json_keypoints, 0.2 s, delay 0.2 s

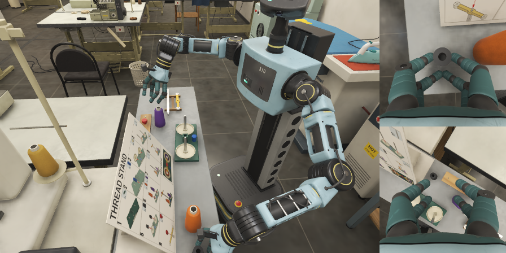R 543 -140 249, 46 9 -88, 20 -98 0, 46, tips 19 -31 131, 19 31 131, -19 31 131, -19 -31 131. L 577 430 29, 43 -19 -88, -41 -91 0, 27, tips 19 21 130, 19 -22 131, -19 -7 126, -19 6 126. Base. Camera 725 631 754, -32 -68 -66, -91 42 1
{"right": {"points": [487.4, -150.8, 354.9, 536.3, -107.4, 249.1, 549.4, -171.7, 249.1], "thumb": [19.0, -30.6, 131.3], "index": [18.6, 31.2, 131.4], "middle": [-18.6, 30.8, 130.9], "ring": [-18.6, -30.9, 131.1]}, "left": {"points": [525.5, 452.7, 135.1, 567.0, 408.2, 29.0, 586.3, 451.2, 29.0], "thumb": [18.9, 20.8, 130.4], "index": [18.6, -22.5, 131.1], "middle": [-18.6, -6.8, 125.9], "ring": [-18.6, 6.4, 126.1]}, "base": [0.0, 0.0, 0.000]}

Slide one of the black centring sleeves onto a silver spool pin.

{"right": {"points": [487.4, -150.9, 355.0, 536.3, -107.4, 249.2, 549.4, -171.7, 249.2], "thumb": [19.0, -30.7, 131.3], "index": [18.6, 31.3, 131.4], "middle": [-18.6, 30.6, 130.8]}, "left": {"points": [505.3, 427.0, 230.5, 548.1, 387.6, 124.4, 562.5, 416.2, 124.3], "thumb": [18.9, 8.0, 126.5], "index": [18.6, -1.1, 123.8], "middle": [-18.6, -3.2, 124.2], "ring": [-18.6, 3.2, 124.1]}, "base": [-0.1, 0.0, 0.000]}
